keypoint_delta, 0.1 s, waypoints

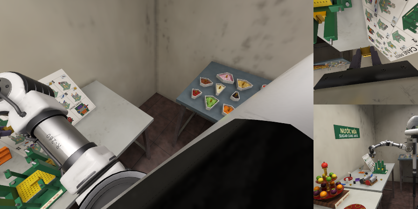R -587 413 227, 29 74 60, -88 -4 47, 27. Base. Head -34 49. Camera 658, 0 75 66, 100 0 0

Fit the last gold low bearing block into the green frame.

R522498461445498527489501493 B500500500 E501500
